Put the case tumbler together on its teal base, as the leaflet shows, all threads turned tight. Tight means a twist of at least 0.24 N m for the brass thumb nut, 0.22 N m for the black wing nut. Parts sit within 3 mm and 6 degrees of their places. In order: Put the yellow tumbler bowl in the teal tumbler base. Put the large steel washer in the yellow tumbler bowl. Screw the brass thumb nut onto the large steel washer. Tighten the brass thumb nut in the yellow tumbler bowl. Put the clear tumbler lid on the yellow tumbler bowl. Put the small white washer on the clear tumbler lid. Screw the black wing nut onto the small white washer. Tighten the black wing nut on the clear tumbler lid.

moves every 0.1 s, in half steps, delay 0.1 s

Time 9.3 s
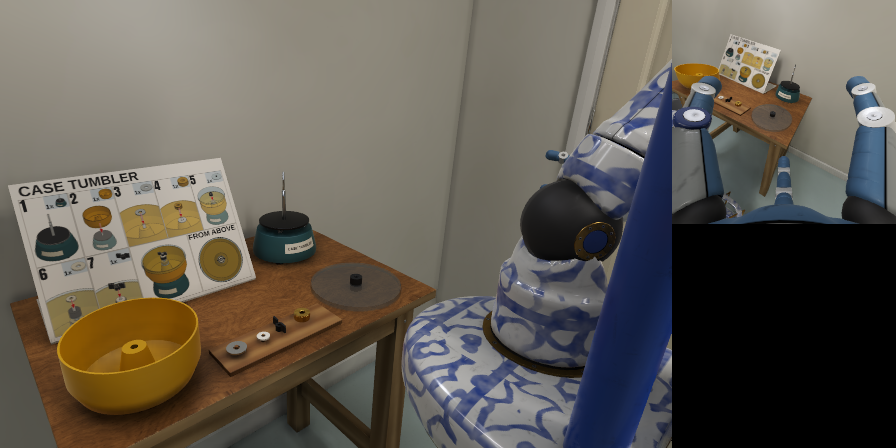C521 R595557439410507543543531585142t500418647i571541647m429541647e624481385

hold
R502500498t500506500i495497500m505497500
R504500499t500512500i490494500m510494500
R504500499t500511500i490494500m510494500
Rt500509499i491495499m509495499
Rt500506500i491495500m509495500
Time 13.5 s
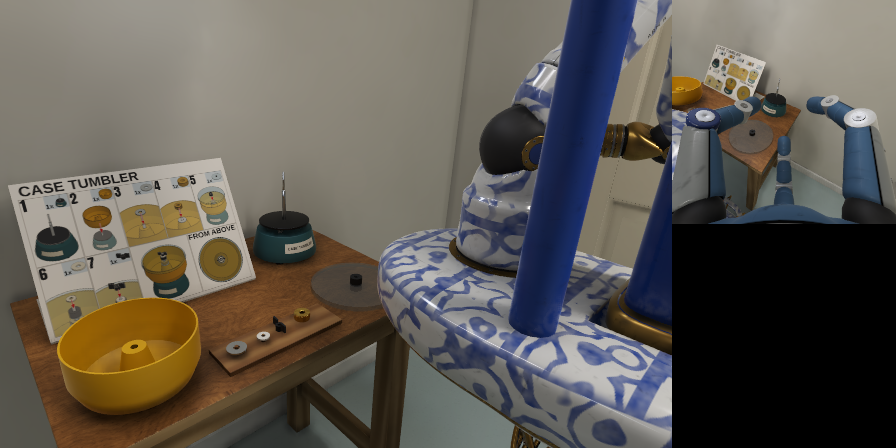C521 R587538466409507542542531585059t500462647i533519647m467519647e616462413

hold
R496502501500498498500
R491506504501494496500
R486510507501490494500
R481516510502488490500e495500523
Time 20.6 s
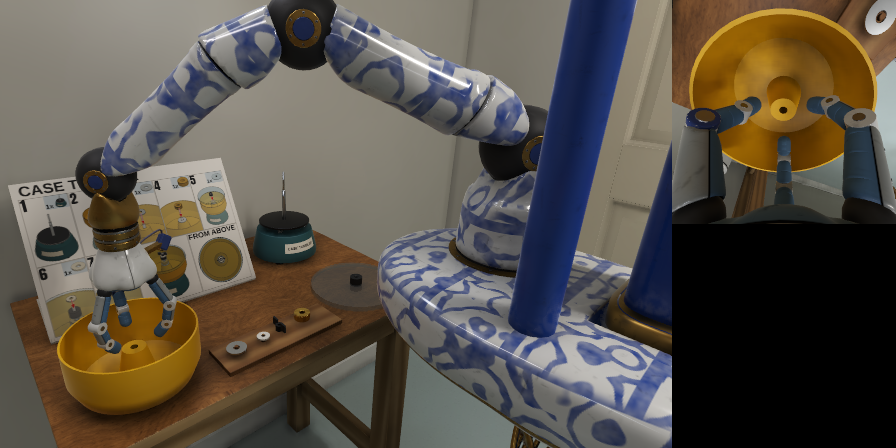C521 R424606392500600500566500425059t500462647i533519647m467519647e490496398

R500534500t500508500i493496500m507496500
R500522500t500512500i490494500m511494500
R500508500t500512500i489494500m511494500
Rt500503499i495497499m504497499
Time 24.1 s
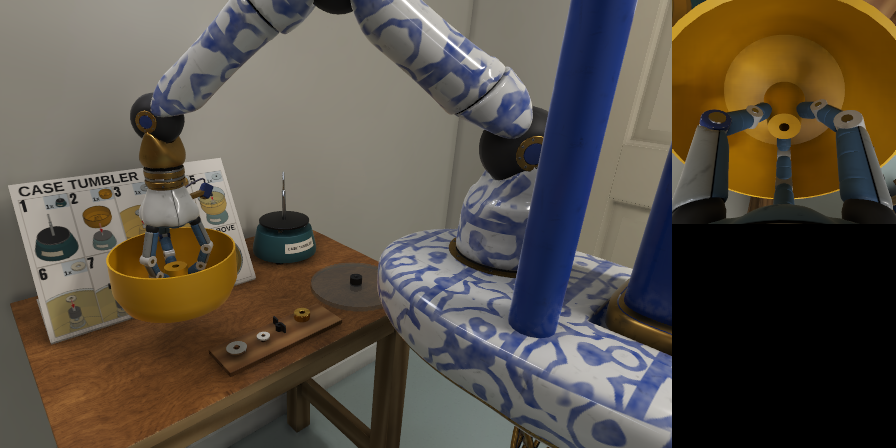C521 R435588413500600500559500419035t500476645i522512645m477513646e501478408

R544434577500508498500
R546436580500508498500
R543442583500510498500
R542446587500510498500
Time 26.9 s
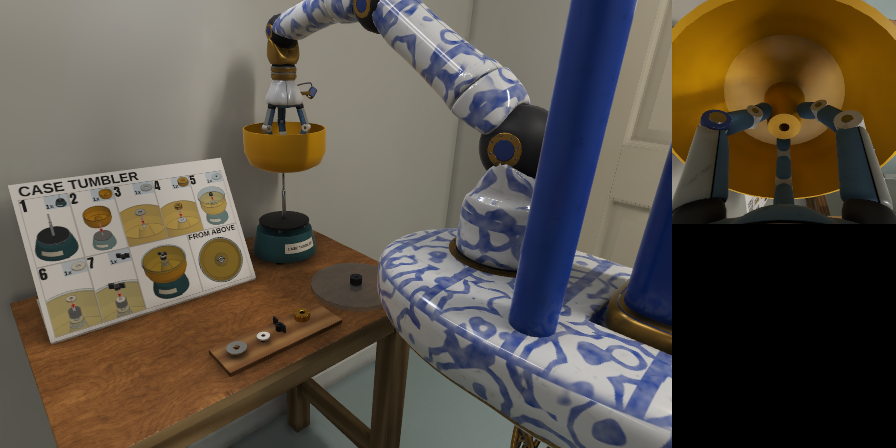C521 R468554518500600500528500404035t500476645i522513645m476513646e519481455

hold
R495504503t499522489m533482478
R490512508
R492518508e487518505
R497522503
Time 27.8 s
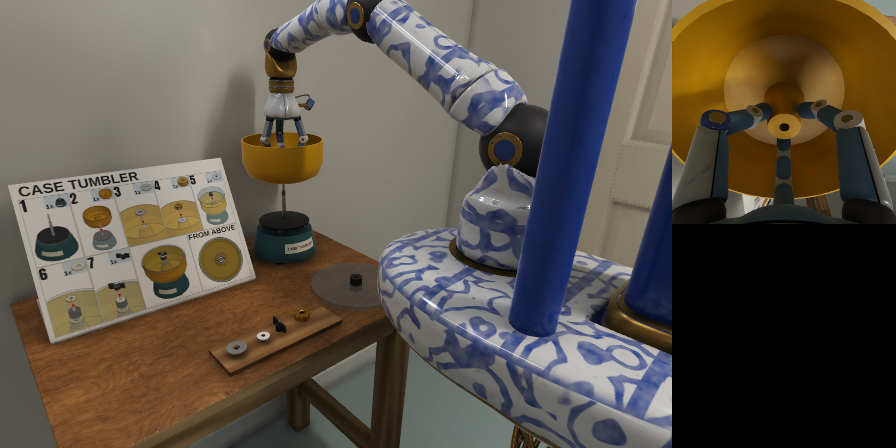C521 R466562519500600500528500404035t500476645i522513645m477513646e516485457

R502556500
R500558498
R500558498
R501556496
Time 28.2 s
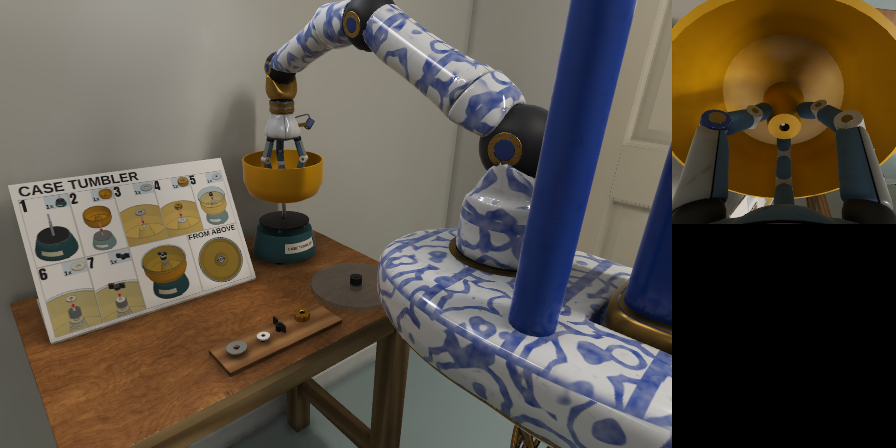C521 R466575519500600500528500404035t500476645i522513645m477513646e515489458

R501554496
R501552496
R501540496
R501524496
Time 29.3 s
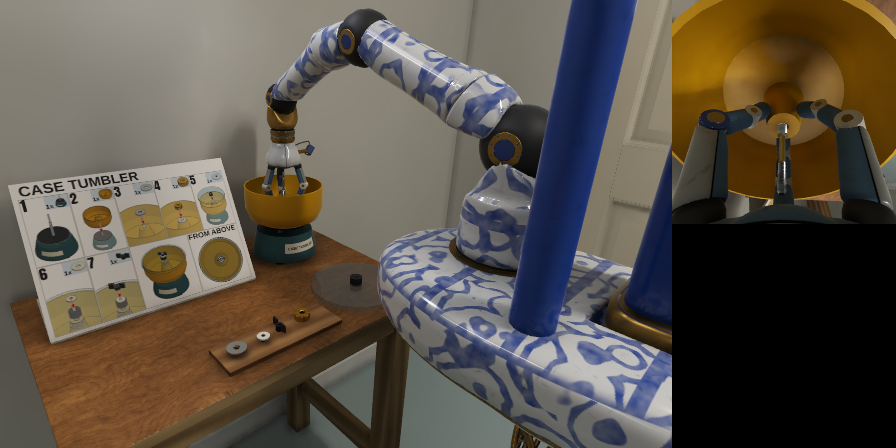C521 R466590519500600500528500404038t500473646i523512646m476513646e513495461

Rt500499500i501501500m499501500
Ri501501500m499501500
Rt500500499m499501500
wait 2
R500498500
R500490500t500502500
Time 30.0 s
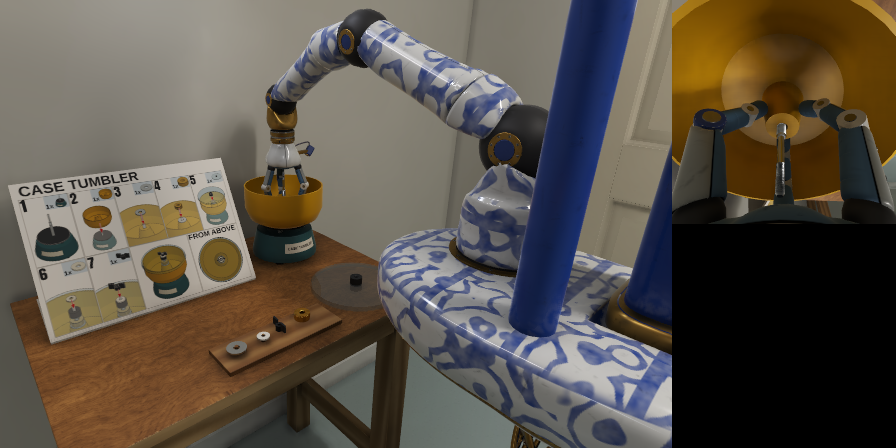C521 R466590519500600500528500404043t500471645i525514646m474514646e513495461

R500476500
R500450500e503480488
R500422500i501501500e506470483
R498400498t500498501i502501500
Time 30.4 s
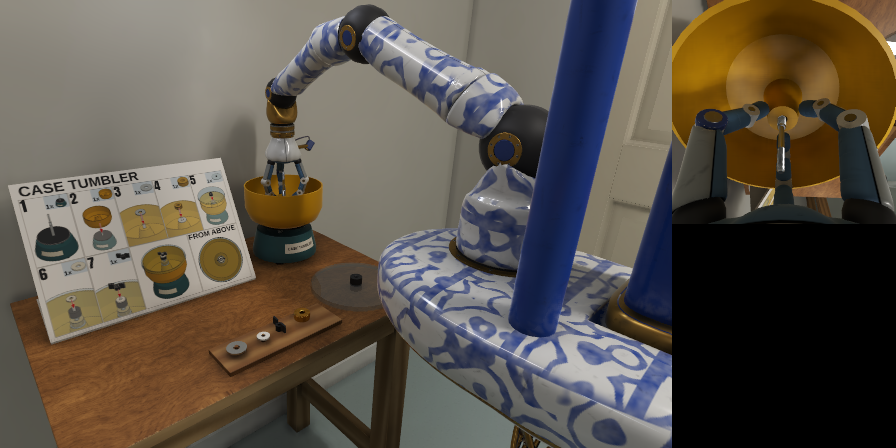C521 R466585519500600500528500404041t500472645i525514646m473515646e513493460

R502390498502500500500t500497501i502502500m500501500
R503396488508498508500t500496501i502502501m499501501
R500408471520496519500
R501424449529494527500m499501500
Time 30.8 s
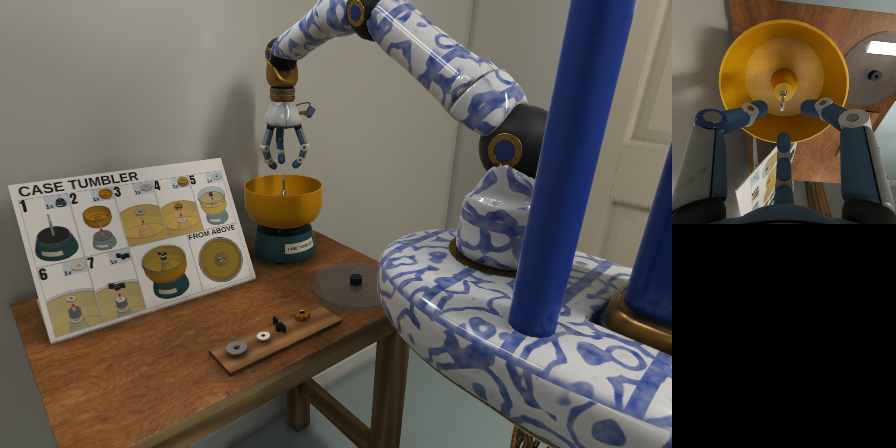C521 R466563518497600503529504404045t500470646i527515646m473515646e518482454

R501440431532494530500i501500500
R502474418525492524500
R498512405513492515500
R497540401503492507500
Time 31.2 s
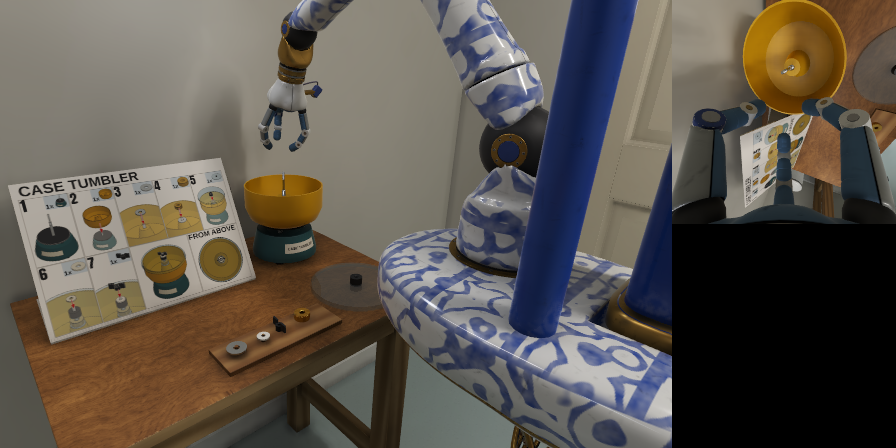C521 R466551505476594523530530409048t500468646i528516647m473516646e531460435

R497554401495492503500
R497558403494492501500e495492474
R497560403492490498500e489496475
R496558405494490499500
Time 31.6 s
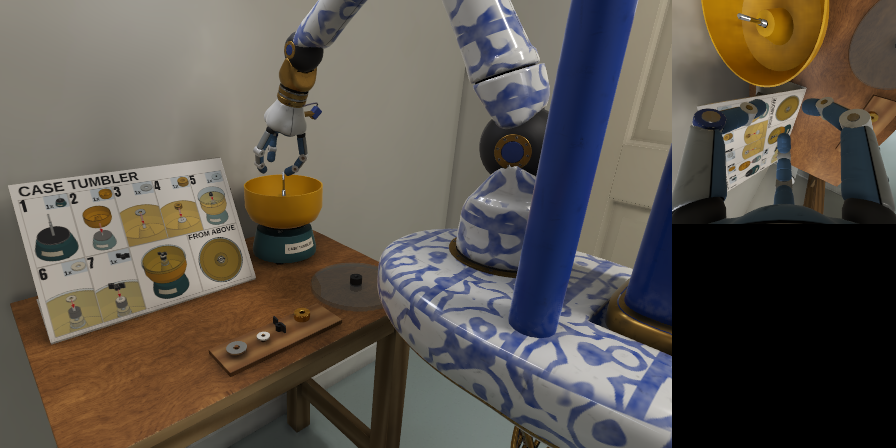C521 R466561484471593522534531411048t500468646i528516647m472516646e534455427

R498556407494492501500
R498556405494492501500
R496558405494492501500
R496558405494492501500
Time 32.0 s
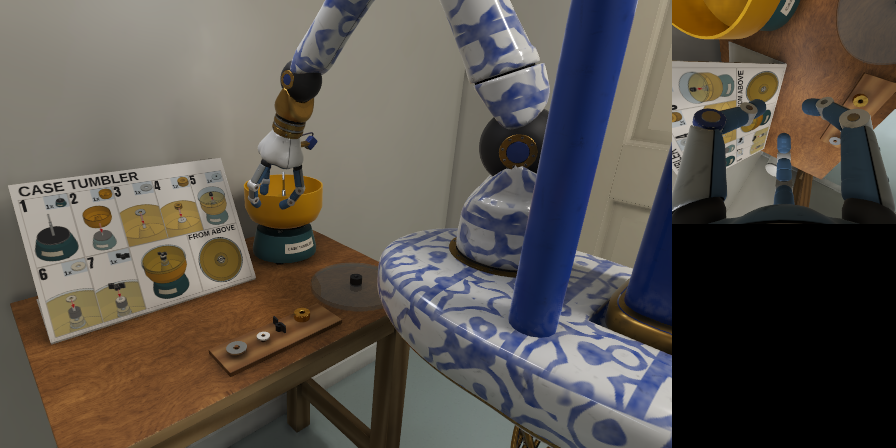C521 R466572466471594517539528412048t500468646i528516647m472516646e531456423

R496558405494492501500
R497558403494492501500
R497558403494492501500
R495558403494490501500
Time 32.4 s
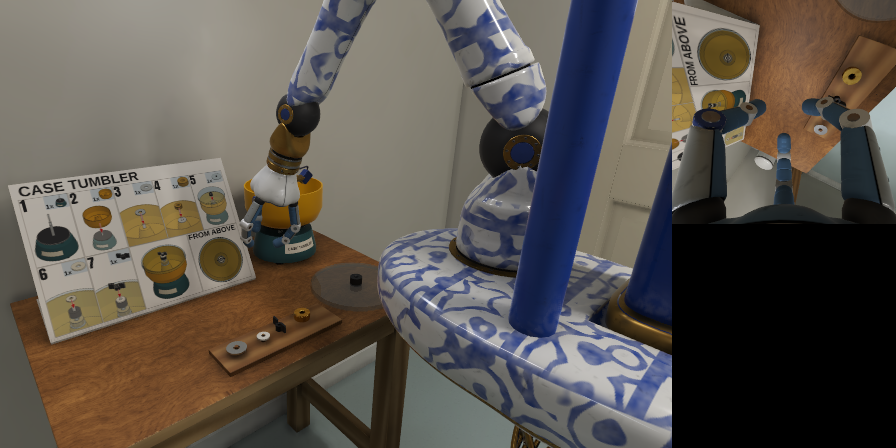C521 R465585445469595511544525414048t500468646i528516647m472516646e525458420

R496558405494490501500
R496556407494492501500
R498554409494492501500
R498544426496494501500
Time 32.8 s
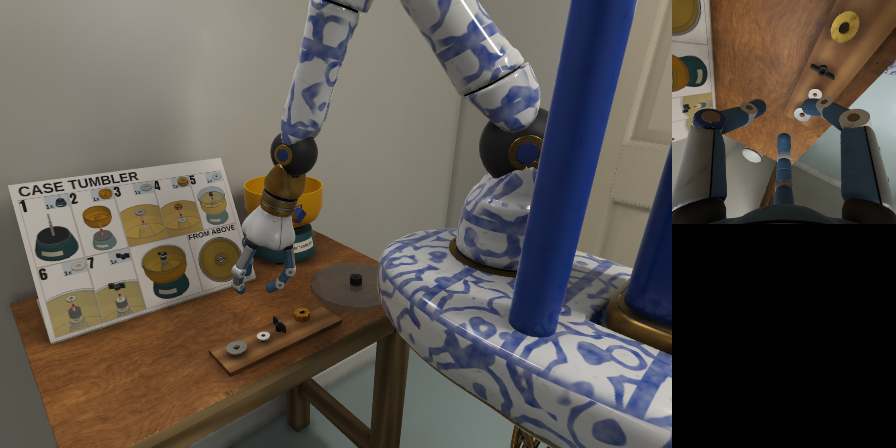C521 R465599421469595505550521416048t500468646i528516647m472516646e515464415

R499530449496496501500
R500516471
R500508490
hold
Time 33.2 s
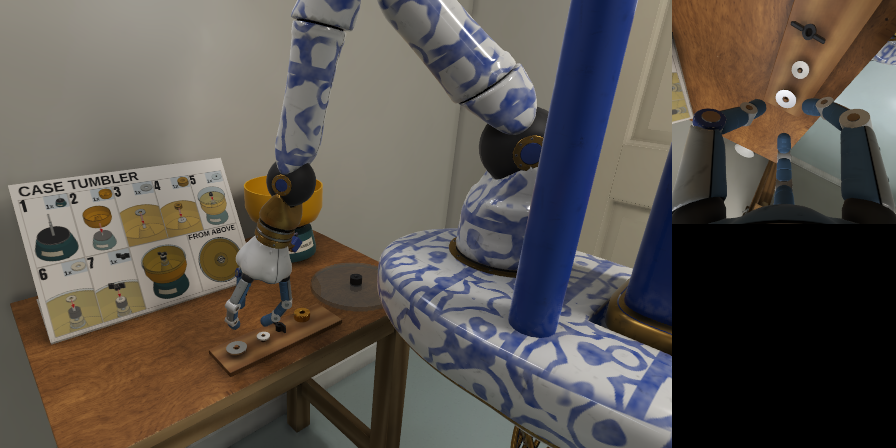C521 R465607409469595502553519417048t500468646i528516647m472516646e508469411

hold
hold
hold
hold
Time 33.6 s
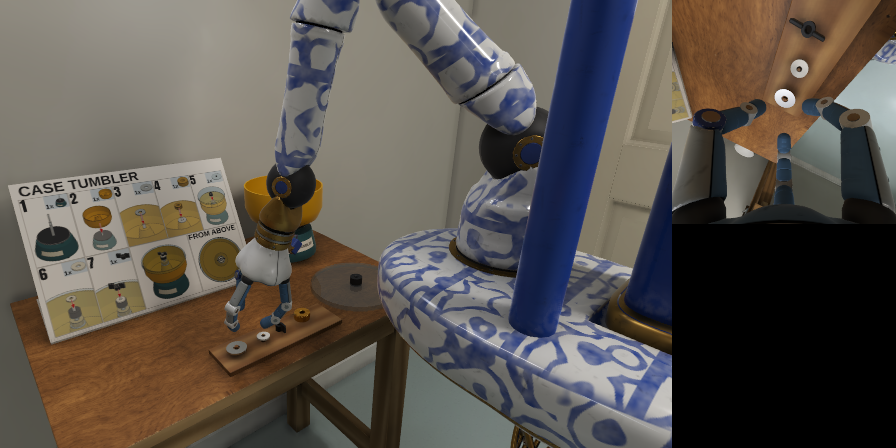C521 R465607409468595501553519417048t500468646i528516647m472516646e508470412

hold
R494508501500500492500
R488518499500500482500
R480532500499500469500
R473542500498500463500
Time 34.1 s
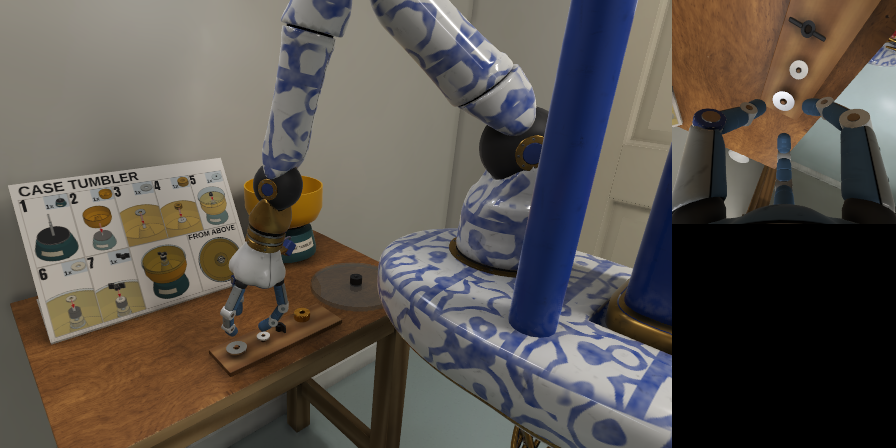C521 R464610409477597501554513417048t500468646i528516647m472516646e506471409

R477546501499500467500
R485548501499500475500t500502500i498499500m502499500
R492540500t500504500i496498500m504498500
R496528499t500504500i496498500
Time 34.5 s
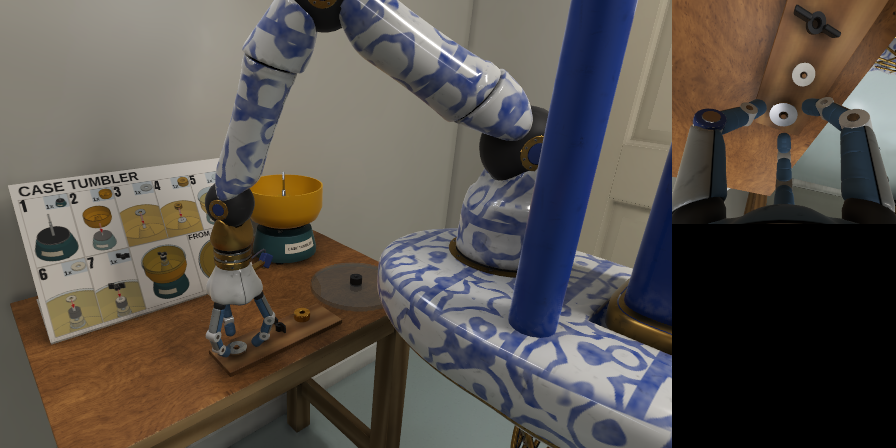C521 R460620409500600500556500417046t500469646i527515646m473516646e496483403

R500512500500500500500t500504500i496498500m504498500
Rt500504500i496498500m504498500
Rt500504500i496498500
Rt500504500i496498500m503498500
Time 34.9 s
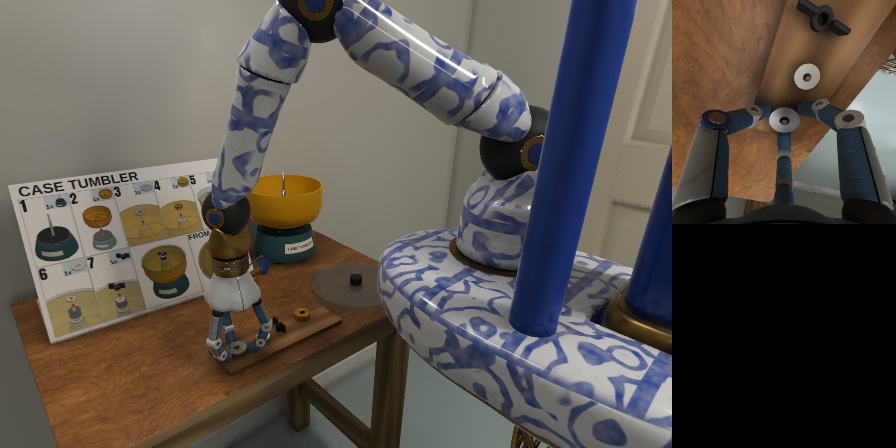C521 R460622409500600500556500417036t500475646i523513646m477513646e494487403

Rt500504500i496498500m503498500
Rt500501500i499500500m500499500
Rt500504498i493496497m506496497
Rt500509496i487492494m513493494
Rt500512495i484490492m516491492
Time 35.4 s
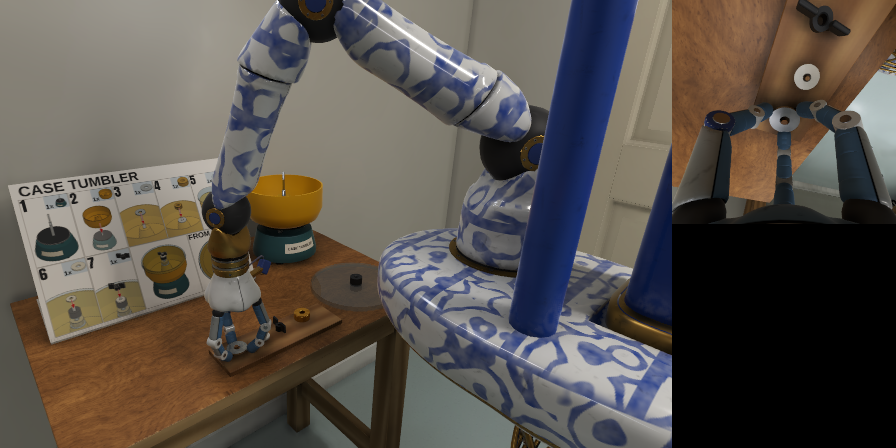C521 R460622409500600500556500417032t500477646i521512646m479513646e494486403

Rt500512495i485491493
Ri485492493m514492493
Rm514492494
hold
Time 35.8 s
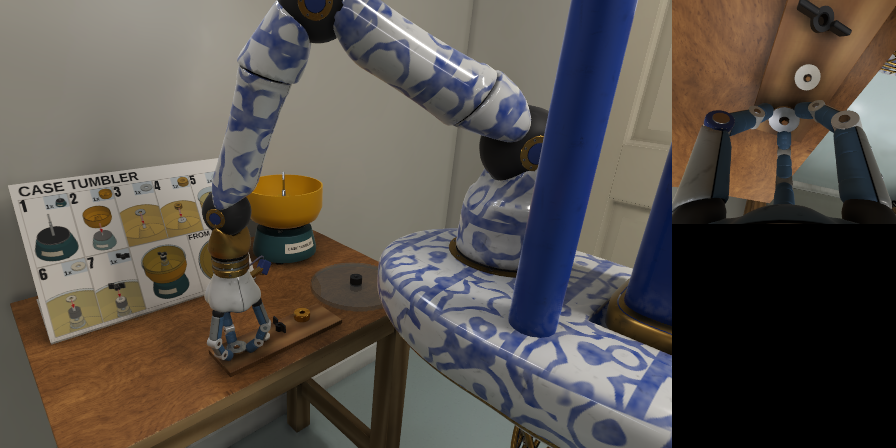C521 R460622409500600500556500417030t500478646i520511646m480512645e494487403

R500488500
R502470502
R502450521503502505500
R505438544504504509500
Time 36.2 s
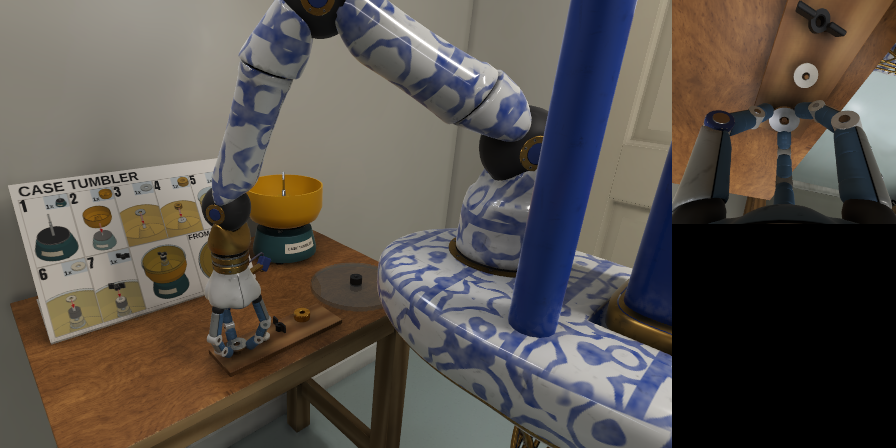C521 R460619409500600500556500417030t500478646i520511646m480512646e496484403

R508434565508506512500
R509438582509506514500
R508442586509506516500
R509440590509508516500
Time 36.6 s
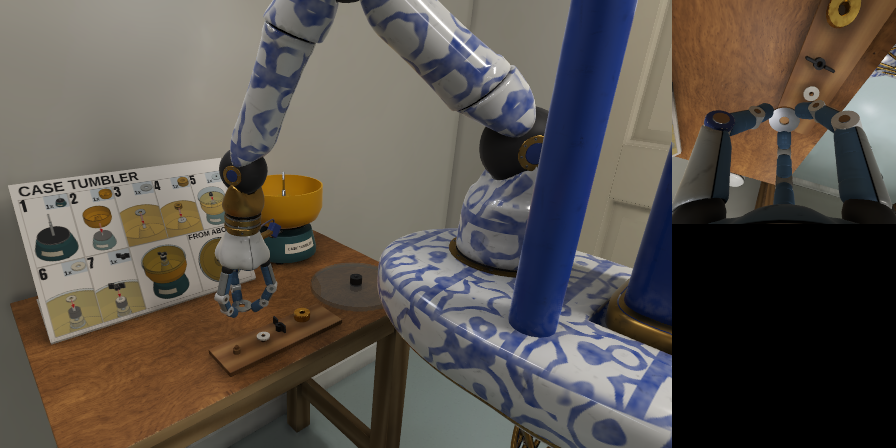C521 R460608419492600504553508415030t500478646i520511646m480512646e504473408

R509440588509508516500
R509442588509508516500e546466531
R509444590507506514500e544472532
R508446592504506511500
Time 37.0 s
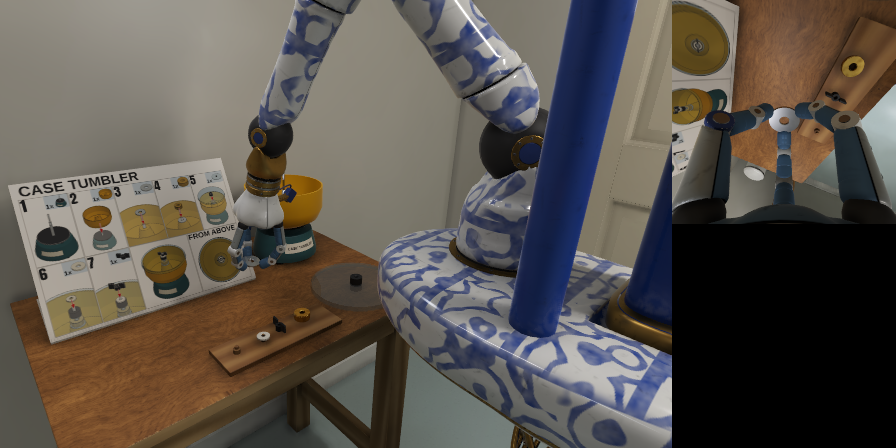C521 R461593441479597512545520413030t500478646i520511646m480512646e515464416

R508448594503508507500
R507450596501508504500
R507452596500508502500
R509456596497508497500
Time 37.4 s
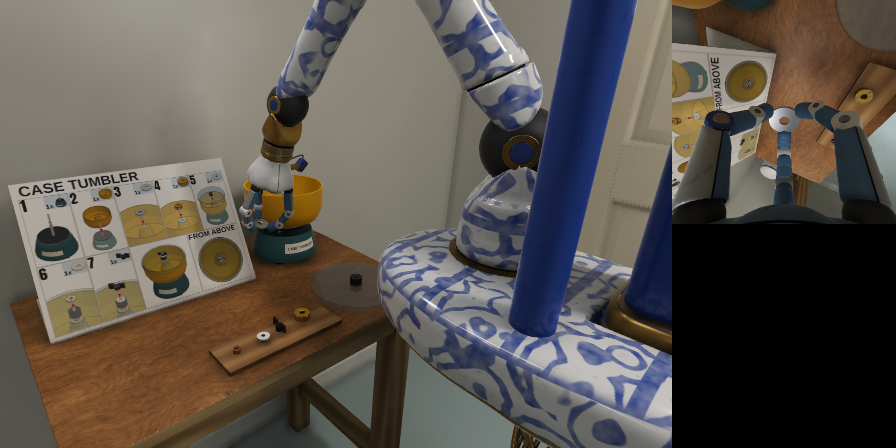C521 R462582462474595514539524411030t500478646i520511646m480512646e524460425

R507458598495508495500
R507460600493508492500
R509462600492506488500
R508462602491506486500
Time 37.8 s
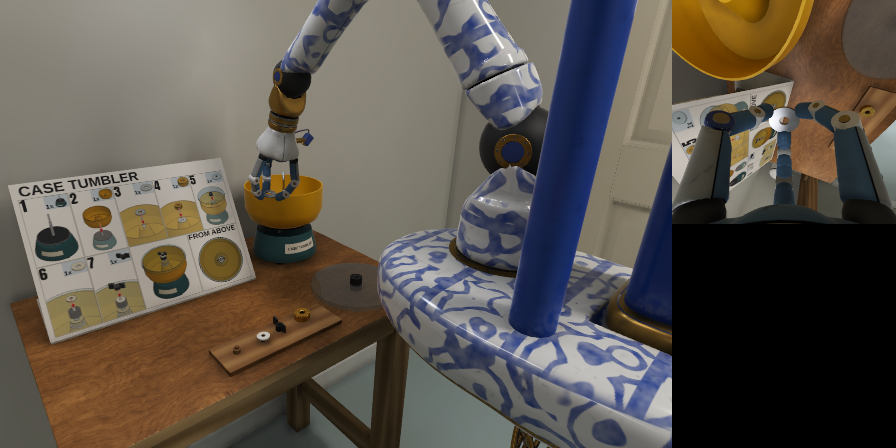C521 R464572483478597512535520408030t500478646i520511646m480512646e526462434

R506464604489508483500
R506468602490508481500
R505470595489508483500m514491493
R505472587491508484500
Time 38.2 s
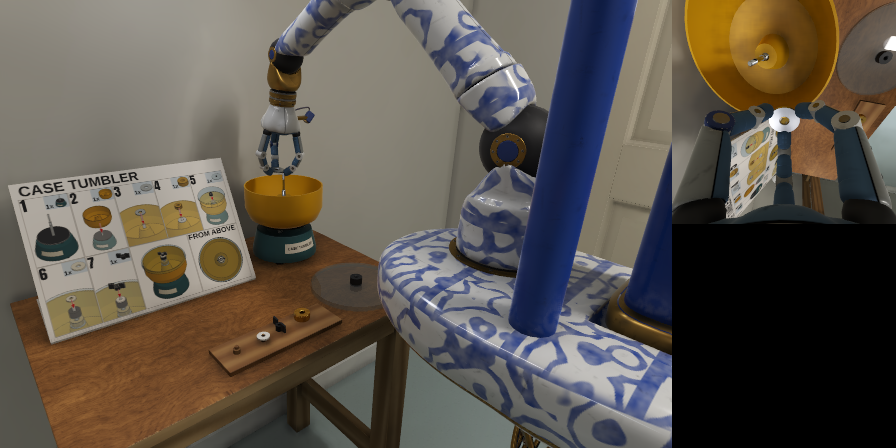C521 R465565504490599505532508406030t500478646i520511646m480512646e521471446

R504478566494506489500
R502488539497502493500
R500496516
R499502506
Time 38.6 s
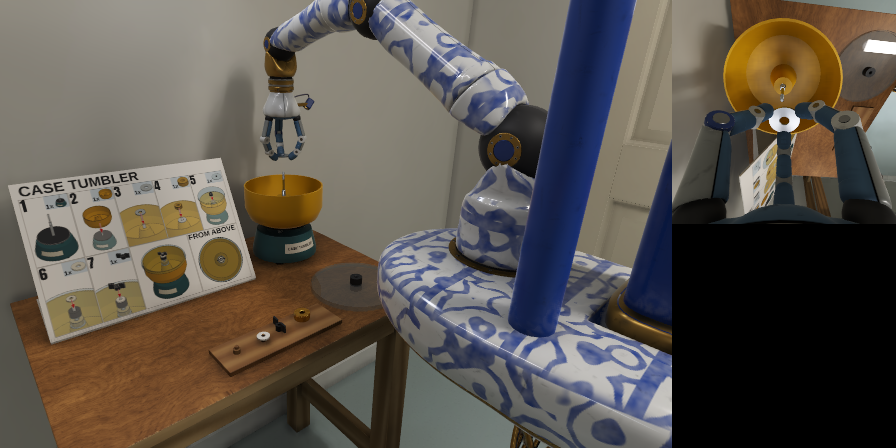C521 R466560519499600500529500404030t500478646i520511646m480512646e517485457

hold
R500500500
hold
hold
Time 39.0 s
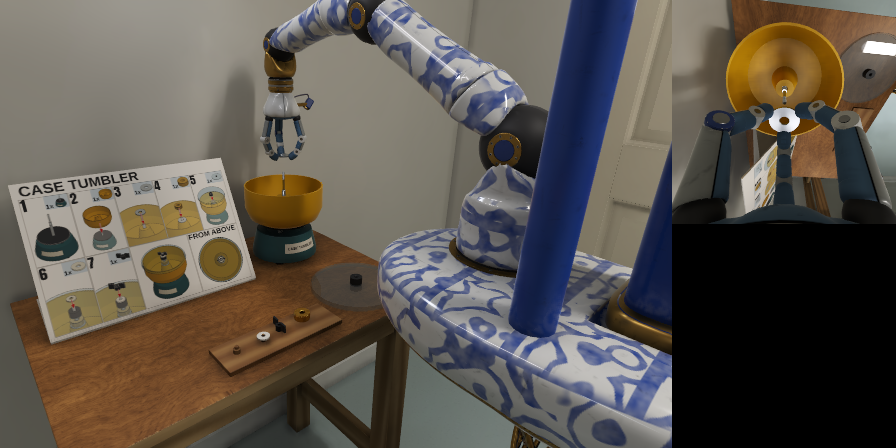C521 R466561519500600500529500404030t500478646i520511646m480512646e517486457

hold
hold
hold
R500502500
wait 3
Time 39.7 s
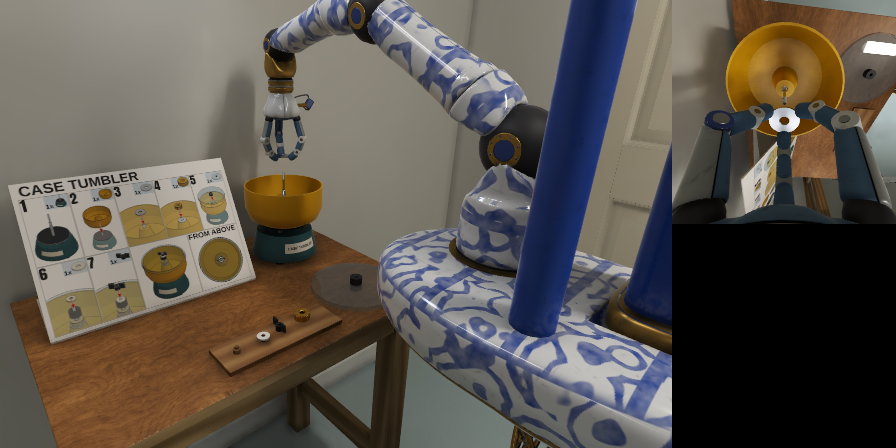C521 R466561519500600500529501404030t500478646i520511646m480512646e517485457

R500512498
R500524498
R500534500
R500540500
